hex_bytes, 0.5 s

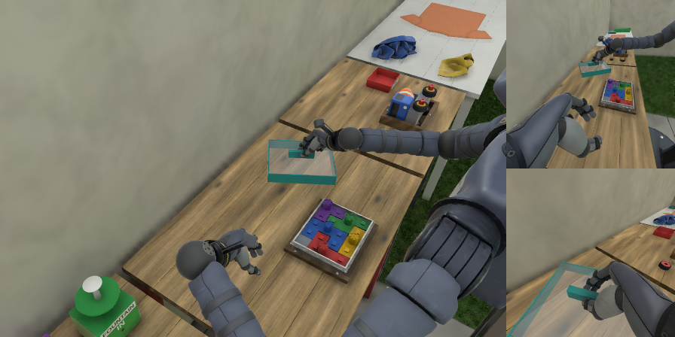R 188 909 1083, -58 82 5, 7 -1 100, 10, tips 15 34 124, 23 59 125, 6 60 125, -11 42 56, -22 42 51. L 21 790 551, 54 84 2, 3 0 -100, 34, tips 15 -22 124, 24 -71 125, 6 -71 125, -10 -41 65, -21 -39 60. Base. Camera 1054, 1 67 74, 100 -2 0

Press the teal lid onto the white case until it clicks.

6A33AF6FEAB0805441FFF800800800800800800800800800800800800800800800800800800800800800A52800800800800800800800800800800800800800800800800800800
